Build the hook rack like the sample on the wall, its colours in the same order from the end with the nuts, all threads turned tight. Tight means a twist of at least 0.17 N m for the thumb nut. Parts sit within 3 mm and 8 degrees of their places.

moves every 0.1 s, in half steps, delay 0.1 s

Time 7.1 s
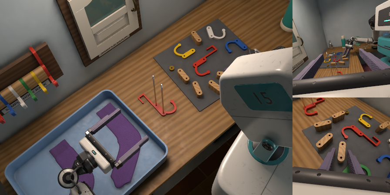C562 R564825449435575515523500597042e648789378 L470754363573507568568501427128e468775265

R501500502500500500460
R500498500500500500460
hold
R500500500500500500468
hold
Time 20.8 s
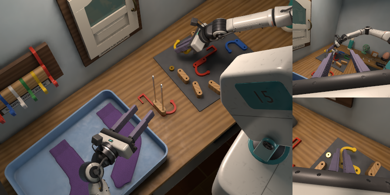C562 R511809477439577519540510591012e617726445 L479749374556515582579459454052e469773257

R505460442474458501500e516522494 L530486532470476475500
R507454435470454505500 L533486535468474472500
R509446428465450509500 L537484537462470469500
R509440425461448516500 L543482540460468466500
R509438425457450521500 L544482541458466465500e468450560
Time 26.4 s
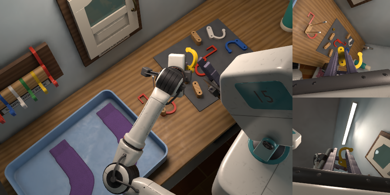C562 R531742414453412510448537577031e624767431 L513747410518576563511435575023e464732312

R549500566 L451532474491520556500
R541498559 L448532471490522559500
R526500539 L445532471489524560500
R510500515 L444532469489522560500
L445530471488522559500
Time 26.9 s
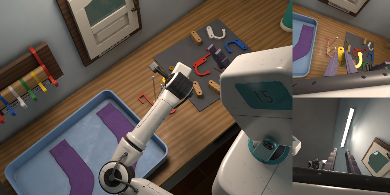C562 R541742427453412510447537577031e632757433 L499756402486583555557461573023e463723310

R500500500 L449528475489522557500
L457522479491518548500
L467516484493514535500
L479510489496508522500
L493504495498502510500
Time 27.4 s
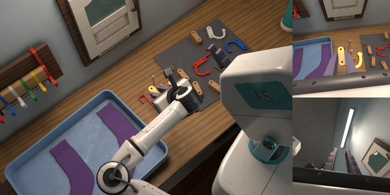C562 R542742427453412510448537577031e632757433 L487763396459574553578499562023e462718307

L500500500
L500500500500500500500
hold
L502502514
L505502539
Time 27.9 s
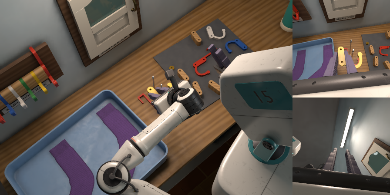C562 R541742427453412510448537577031e632757433 L487763396458574553578500562023e462718308

L507502560
L509500571
L507504563
L504508541
L503512521
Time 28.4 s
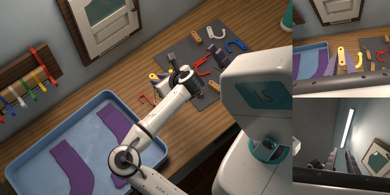C562 R542742427453412510448537577031e632757433 L489764413458574552578500562023e469719319

L502514509
L501514502
L499512498
L497510500
hold
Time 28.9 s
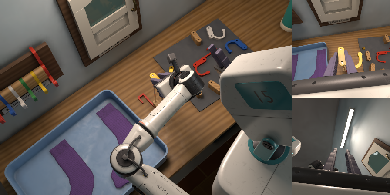C562 R542742427453412510448537577031e632757433 L489767414458574553578500562023e470720320

hold
hold
L500524500
L500552500
L501572502
L501580502
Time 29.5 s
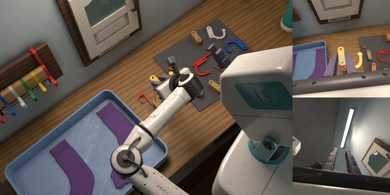C562 R542742427453412510448537577031e632757433 L489773414458574553578500562023e469724320

L500586500
L500586500e503540500
L500586500e504540499
L500586500e507540502
Re495496504 L502584499e507544502
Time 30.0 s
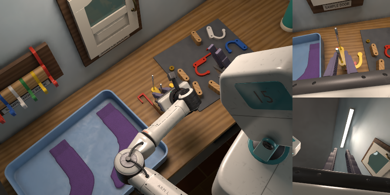C562 R542742427453412510448537577031e632757433 L489797414458574553578500562023e470736320

L502578499
L500562500
L500546500
L502530499
L500520500500500500516
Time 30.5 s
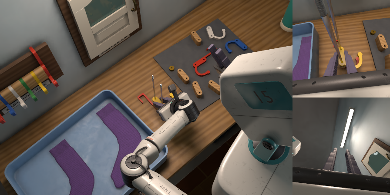C562 R542742427453412510448537577031e632757434 L489817414458574553578500562023e473747321

L500510500
hold
hold
hold
hold
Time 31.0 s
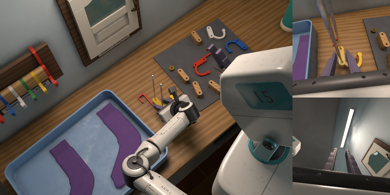C562 R542742427453412510448537577031e632757434 L489818414458574553578500562039e473748321

hold
hold
hold
R500512500511496491540 L514484483
R499528498523492477540 L530466461
R497544497533488465540 L542452445
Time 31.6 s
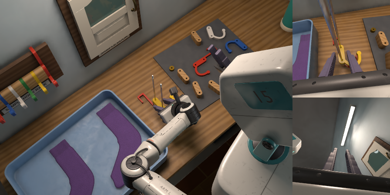C562 R541744427449414504448535578031e633756434 L491816411458574553578500562039e473747320

R497558497543486457540 L547444435e484472490
R499564498547484454540 L528450438496500498500
R500566497549484452522 L502462445495500497500
R502568499549486452500 L473464439491500492500
R503570500549486452500 L457460429486500491500
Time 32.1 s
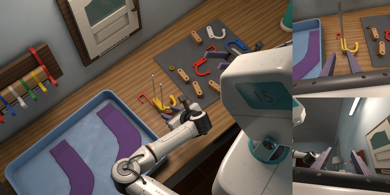C562 R541761426421449465449522583072e640740435 L497803395460576551579500562039e467741315

R504572502547484451500 L459464438488500492500
R508574503547484451500 L469474455492500494500
R511572506547484454500 L483488478
R512574508549484452500
R514574509547484451500 L500500500
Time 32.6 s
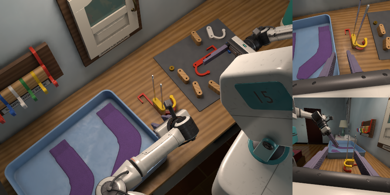C562 R543781428418509443443509582092e645728433 L489796382465582546579499562039e458734300

R516574510547484451500
R518574511549484452500 L500500500
R520572514549484452500
R520568517549486452500
R520564520546486455500
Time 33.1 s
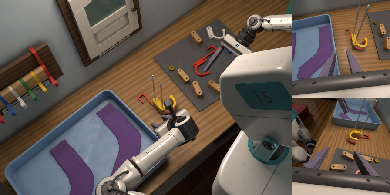C562 R548801431445567450434501575092e646724433 L489796382464582546579500562039e458734300

R517550517537490463500
R513534515526494475500
R508518509514496485500
hold
hold
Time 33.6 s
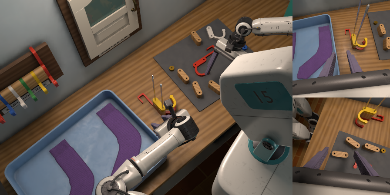C562 R551810435467588467428500570092e642730435 L489796382464582546579500562039e458734300

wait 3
R502502499
hold
R502500499
hold
hold
R500522500
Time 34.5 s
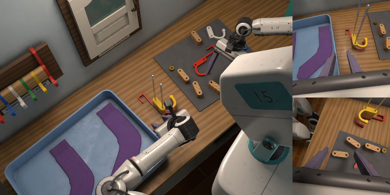C562 R551811434467588466428500570092e642730435 L489796382464582546579500562039e458734300

R500544500
R500554500
R501556502
R500544500501500502500
R501530502
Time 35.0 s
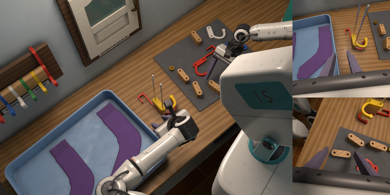C562 R551822434467588466428500570092e640735436 L489796382464582546579500562039e458734300

R500516500
hold
hold
R501498502500500500460
R501498502500500500460
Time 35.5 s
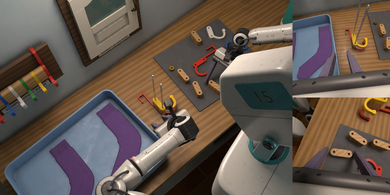C562 R551826434467588467428499570092e639737436 L489796382464582546579500562039e458734300

R500500500500500500460
hold
hold
R500500500500500500460
R500500500500500500490
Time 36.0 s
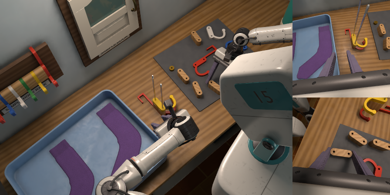C562 R551826434467588467428500570073e639737436 L489796382464582546579500562039e458734300

R500500500500500500490
R500500500500500500490
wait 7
R498498501
hold
hold
hold
R500474500
R496446498
R482426495500502500500
